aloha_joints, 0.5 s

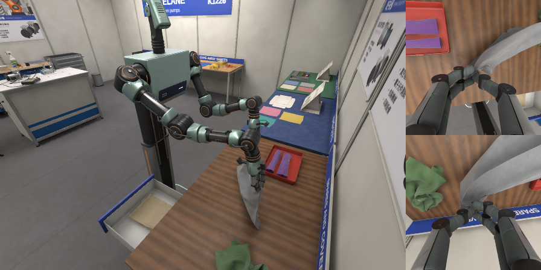R joints 49 -9 50 -3 -83 -83, 711 -136 1092, 27 8 -96, 2 100 9, 0, tips 0 -6 145, 12 7 146, -12 5 147. L joints 24 -6 92 5 -104 88, 577 165 1092, 20 -17 -96, -10 -98 15, 0, tips 0 6 144, 12 -6 146, -12 -4 145. Torso joints 934. Base. Camera 821 -724 1716, -47 69 -55, 83 56 -2
[0.425, -0.097, 1.611, 0.079, -1.820, 1.540, 0.00, 0.000, 0.006, 0.144, 0.012, -0.006, 0.146, -0.012, -0.004, 0.145, 0.855, -0.153, 0.872, -0.050, -1.446, -1.442, 0.00, 0.000, -0.006, 0.145, 0.012, 0.007, 0.146, -0.012, 0.005, 0.147, 0.934, 0.000, 0.000, 0.000]

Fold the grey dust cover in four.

[0.540, -0.103, 1.522, 0.049, -1.770, 1.452, 0.00, 0.000, -0.017, 0.130, 0.012, 0.012, 0.136, -0.012, 0.010, 0.137, 0.844, -0.138, 0.985, -0.048, -1.503, -1.390, 0.00, 0.000, 0.020, 0.129, 0.012, -0.011, 0.137, -0.012, -0.017, 0.135, 0.934, 0.000, 0.000, 0.000]
